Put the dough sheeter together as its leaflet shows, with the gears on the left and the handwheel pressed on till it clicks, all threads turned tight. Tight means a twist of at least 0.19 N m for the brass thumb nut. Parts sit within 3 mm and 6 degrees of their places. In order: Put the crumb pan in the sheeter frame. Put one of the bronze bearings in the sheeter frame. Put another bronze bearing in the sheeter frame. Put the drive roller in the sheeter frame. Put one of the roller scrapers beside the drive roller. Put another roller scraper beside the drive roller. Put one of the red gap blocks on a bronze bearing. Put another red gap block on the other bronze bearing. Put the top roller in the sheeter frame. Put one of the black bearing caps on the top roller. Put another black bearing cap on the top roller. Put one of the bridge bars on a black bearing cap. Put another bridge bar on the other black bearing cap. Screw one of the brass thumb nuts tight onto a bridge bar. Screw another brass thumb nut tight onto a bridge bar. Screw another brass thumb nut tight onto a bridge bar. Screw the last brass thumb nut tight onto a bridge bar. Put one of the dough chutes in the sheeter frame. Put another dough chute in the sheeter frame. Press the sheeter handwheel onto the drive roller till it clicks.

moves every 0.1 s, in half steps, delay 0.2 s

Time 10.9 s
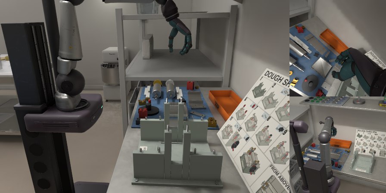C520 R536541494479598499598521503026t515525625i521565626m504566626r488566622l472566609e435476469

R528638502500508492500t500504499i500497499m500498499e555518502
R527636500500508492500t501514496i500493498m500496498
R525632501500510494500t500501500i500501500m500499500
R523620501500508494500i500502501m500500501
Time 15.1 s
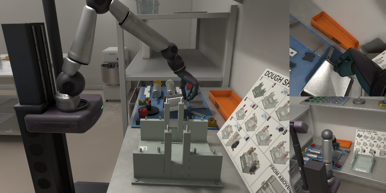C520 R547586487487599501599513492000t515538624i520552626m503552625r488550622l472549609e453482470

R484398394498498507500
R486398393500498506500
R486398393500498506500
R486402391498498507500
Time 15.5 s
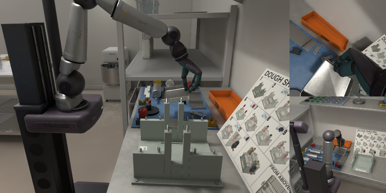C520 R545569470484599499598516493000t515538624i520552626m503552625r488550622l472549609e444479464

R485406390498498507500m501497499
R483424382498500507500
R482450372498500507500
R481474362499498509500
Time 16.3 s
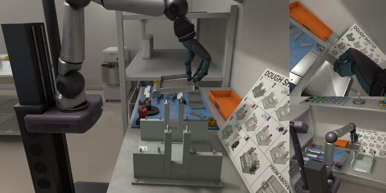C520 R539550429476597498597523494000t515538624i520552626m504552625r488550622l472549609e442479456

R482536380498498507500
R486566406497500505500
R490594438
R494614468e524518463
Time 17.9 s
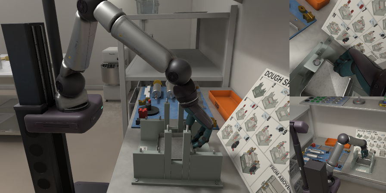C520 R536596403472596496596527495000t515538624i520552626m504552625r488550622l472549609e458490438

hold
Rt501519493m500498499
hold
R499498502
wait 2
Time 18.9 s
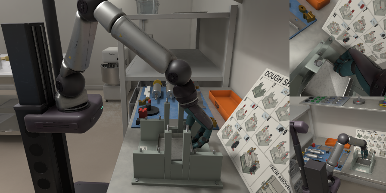C520 R536596404473596495596527495000t515538625i520552626m504552625r488550622l472549609e458490438

R501508502496498499500
R499506502495498497500
Rm500498500r499500500
hold
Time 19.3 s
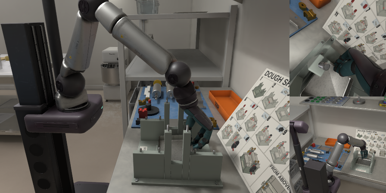C520 R536597404473596492596527495000t515538625i520552626m504552625r488550622l472549609e458490438

hold
hold
R498498501498500501500
R499500504496500501500
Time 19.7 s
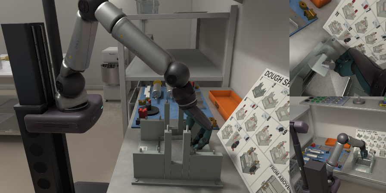C520 R536598404474596491597525495000t515538624i520552626m504553626r487551622l472549609e458490439

R499502504494500502500
R499506504
R499508502
R498508501
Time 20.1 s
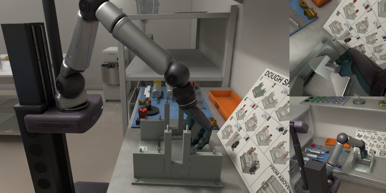C520 R536598404474596489596526495000t515538624i520552626m504553626r487551622l472549609e459489440

R496508501
R495508504502500499500
R493508504504500499500
R493508504505500494500
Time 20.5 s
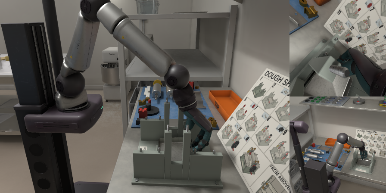C520 R536600405474596488596526495000t515538624i520552626m504553626r487551622l472549609e459490440

R494508502505498490500
R496510499505496484500m500497498r501498499
R498510499506496479500
R496508499505496484500
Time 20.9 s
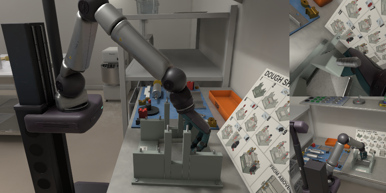C520 R536602405479597491598521496000t515539624i520552626m504552626r487551622l472549609e457490436

R498496501498502507500
Rt502519493r499500500
hold
hold
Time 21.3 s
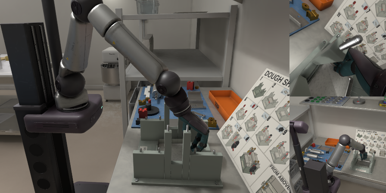C520 R536602405481598492598519497000t515538625i520552626m504552625r487550622l472549609e457490435

hold
R498498501
R498500501t501512496i500493497m500498499
R498498501t500502500i500499500m500499500
Rt500498500i500502500m500502500r500502500l500502500
Rt500497500i499504500m500504500r500504500l500504500
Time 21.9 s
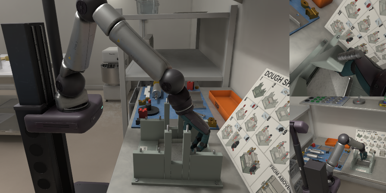C520 R536602405479597491598521496000t515538625i521552626m504552625r486551622l472549609e457490436

Rt500493499i500510499m500509499r500509499l500509500
Ri500510498m500507500r500509500l500512500
Rt500498499i501509498r501506500l500509500
Rt501501500i501503500l500505500
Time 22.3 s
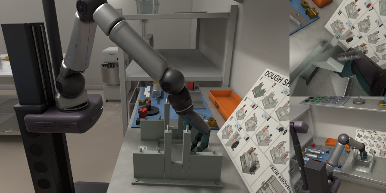C520 R536602405479597491598521496010t514533624i520557626m504559625r486557621l472556609e457490437

Ri500499501
hold
R498498501i500498500
hold
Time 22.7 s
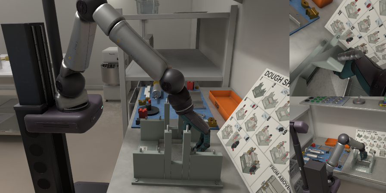C520 R536602405479597491598521496014t515532624i521562626m504561625r487561621l472563609e457490437

hold
R502478506502504499500t500491500i500510500m500509500r500510500l500510500
R508458512502512499500t500489500i500511500m500511500r500511500l500511500
R515434523501524498500
R521422533501536498500
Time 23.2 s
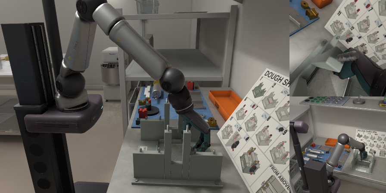C520 R536599406479597492598521494028t515526624i521568626m504568625r487569621l472571609e457489438

R527412540501544498500t500499500
R530410543501548498500
R530418543501548498500
R528432544501548496500
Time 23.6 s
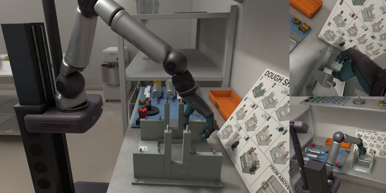C520 R540586412479598498594520472035t515522624i521572626m504572625r487572621l472574609e456485450

R528448544501548496500
R528466544501548496500
R530480543501548496500
R528494544501548498500
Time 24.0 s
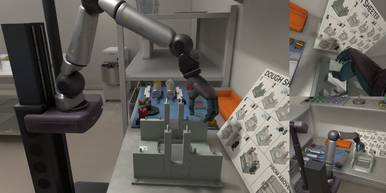C520 R546576419482598504583518448035t515522624i521572626m504572625r487572621l472574609e456483460

R530500543499548498500
R529506546499548498500
R529506546499548496500
R526510544499548496500
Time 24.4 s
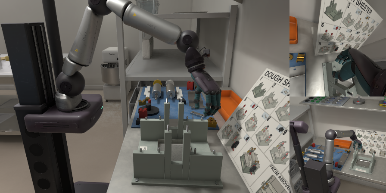C520 R550576426484598509569517429035t515522624i521572626m504572625r487572621l472574609e460485466

R528516544499548496500
R528522544499548496500
R528528544499548496500
R528528544499548496500
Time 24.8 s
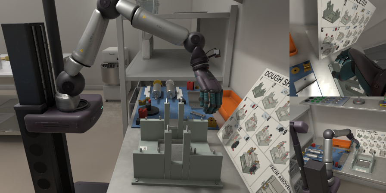C520 R556579435490599512544515411035t515522624i521572626m504572625r487572621l472574609e468490475

R528530544499548496500
R528530544499548496500
R527530546499548496500
R526532544497546497500
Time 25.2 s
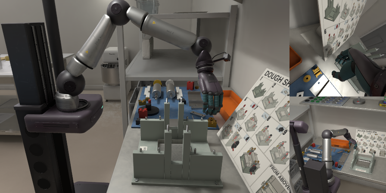C520 R561584442496599513518514403035t515522624i521572626m504572625r487572621l472574609e475496482

R525536540498544499500
R521540535498538499500
R516540526499528498500
R509534516499518498500
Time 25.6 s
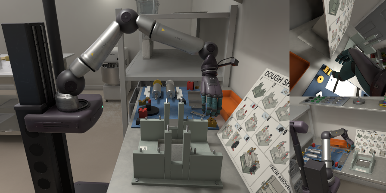C520 R566590449500599512492512401035t515522624i521572626m504572625r487572621l472574609e483505488

R504522507
hold
hold
R498500499
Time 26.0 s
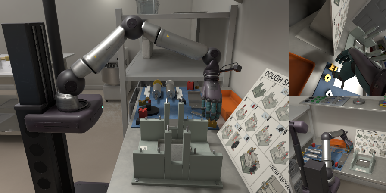C520 R568594452502599511484512402035t515522624i521572626m504572625r487572621l472574609e486509489

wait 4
R499500496
hold
hold
hold
R497508497500504500500
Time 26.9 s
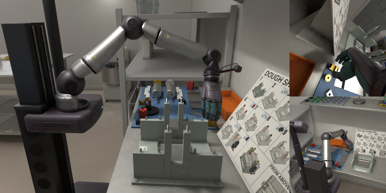C520 R568595451502599512484512402035t515522624i521572626m504572625r487572621l472574609e486509489

R497520497501506502500
R497530497
R497534497
R497528497
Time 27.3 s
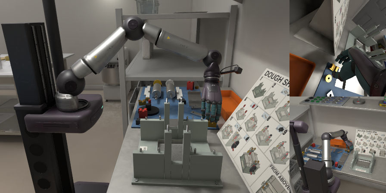C520 R568597451501599512482512402035t515522624i521572626m504572625r487572621l472574609e488511489

R497522497
R498514499
hold
hold
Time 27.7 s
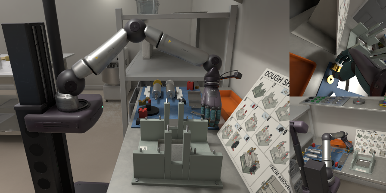C520 R568602451501599512482512402035t515522624i521572626m504572625r487572621l472574609e489513489

hold
Rt500506500i500493500m500494500r500494500l500494500
R498498501t500502500i500498500m500499500
R499498502t500506499i500497499m500499499r500495500
Rt501510498i500497499m501499499r500498500
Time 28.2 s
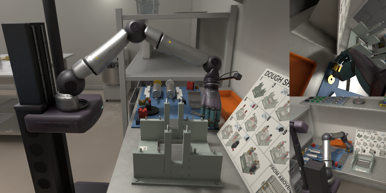C520 R568602451501599512482512402029t515524624i521568626m504569625r487568621l472569609e489513489

Rt501515496i500492498m501495499r500496500l500496500
Rr500497500
hold
Rt500509498i499492498r500497499
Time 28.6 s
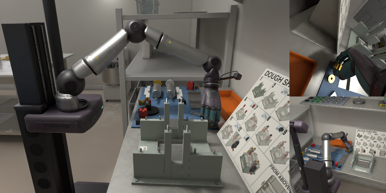C520 R568602452501599512482512402021t516531623i521567625m504567625r487565622l472565609e489513490

hold
Rt500510497m500497499
R498498501t501511497i500492498r501499500l500499500
hold
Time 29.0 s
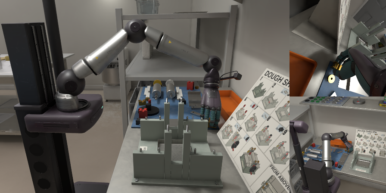C520 R568602452501599512482512402021t515530624i521566625m504566625r487564621l472564609e489513490

hold
hold
R497490497
R495476491
R487456479
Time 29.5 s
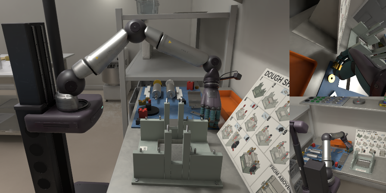C520 R568602452501599512482512402021t516530623i521566625m504566624r488564622l472564609e489513490

R478440463502498499500
R467424445
R456410430500496500500
R448404418500496500500
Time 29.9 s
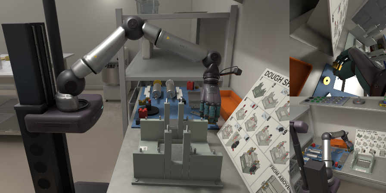C520 R565594447501599512483512402021t516530623i521566625m504566624r488564622l472564609e485507487

R442404407500494500500
R438412400500494500500
R434422395500494500500m500498500r500497499
R431430389500494500500
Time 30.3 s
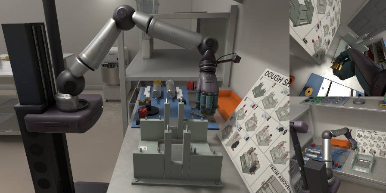C520 R556578433501599512486512402021t516530623i521566625m504566624r488564622l472564609e476497482

R430436388500494500500
R429440386500494500500
R429440386498494501500
R429440384498494499500
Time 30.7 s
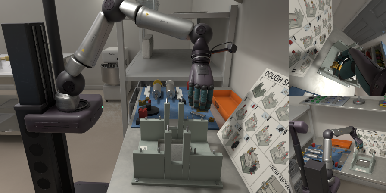C520 R545567414501599513489513401021t516530623i521566625m504566625r488563622l472564609e468490475

R428440386498494499500
R428442388500494500500
R431444389500492500500
R435460397
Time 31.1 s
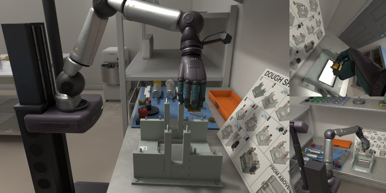C520 R535559398501599512492512401021t516530623i521566625m504566625r488563622l472564609e463486470

R440486407500494500500
R452514425
R465536446
R477544465498498499500
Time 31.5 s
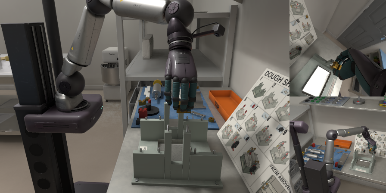C520 R523554379500599512496512401021t516530623i521566625m504566625r488563622l472564609e459484462

R486540483
R491528492
R495516497500500500500
hold
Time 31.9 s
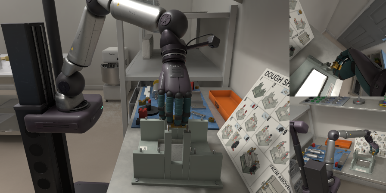C520 R520561375501599512497512401021t516530624i521566625m504566625r488563622l472564609e460485460

R498502501t500511497m500497499
hold
hold
hold
hold
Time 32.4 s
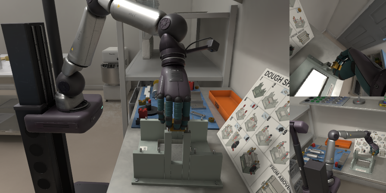C520 R520562375500599512497512401021t516530624i521566625m504565625r488563621l472564609e460485460

R499498502
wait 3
R498498501
R501500502499496504500
R503504503497492509500
R504506505
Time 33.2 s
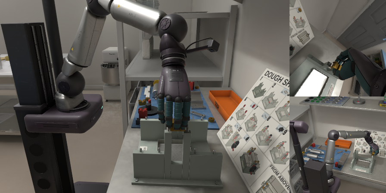C520 R520562375500599512497512401021t516530624i521566625m504565625r488563621l472564609e460485460

R501508504
R498508501
R496510499500498500500
R498510499
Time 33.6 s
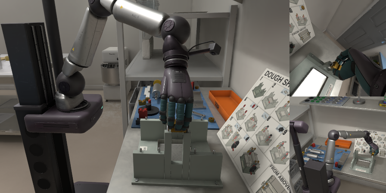C520 R521563375496599510500510401021t516530624i521566625m504565625r488563621l472564609e462486460

R498510501
hold
hold
hold
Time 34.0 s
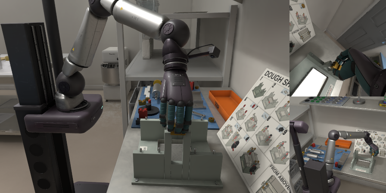C520 R521566375496599510501510401021t516530624i521566625m504565625r488563621l472564609e462486460

hold
R498510501
R498522501
R498540501
R498550501
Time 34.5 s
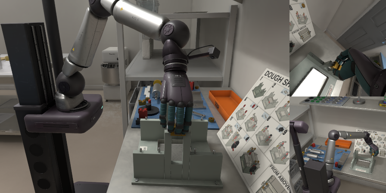C520 R521566375496599510501510401021t515530624i521566625m504565625r488563621l472564609e462486460

R498560501
R498564501
R498562501
R498552501
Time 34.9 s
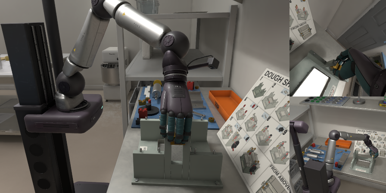C520 R521575375496599510501510401021t515530624i521566625m504565625r488563621l472564609e466489459

R498540501
R498528501
hold
R498506501
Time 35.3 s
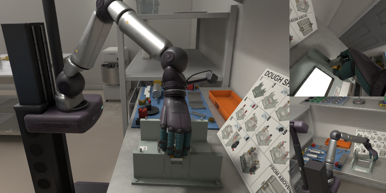C520 R521583375495599510501510401021t515530624i521566625m504565625r488563621l472564609e469490459

hold
hold
hold
Rt500508498i500494499r500499500
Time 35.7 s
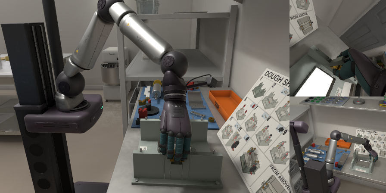C520 R521586375496599510501510401021t515530624i521566625m504565625r488563621l472564609e469491458

Rt500503500i500498500m500499500r500499500
Rt500499500i500501500m500501500r500501500l500501500
Rt500497500i500503500m500503500r500503500l500504500
Rt500496500i500504500m500505500r500505500l500505500
Rt500496500
Rt500496500m500503500r500506500l500508500
